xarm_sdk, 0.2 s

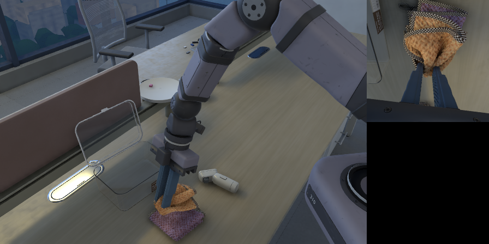R 416 -250 102, 25 19 -95, -54 84 2, 19. Camera 438 323 758, -11 -81 -58, -99 14 0
arm.set_servo_cartesian([415.7, -250.4, 101.5, 178.5, 18.1, -148.0])
arm.set_gripper_position(124)

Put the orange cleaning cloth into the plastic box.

arm.set_servo_cartesian([415.6, -250.4, 101.5, 178.5, 18.1, -148.0])
arm.set_gripper_position(108)
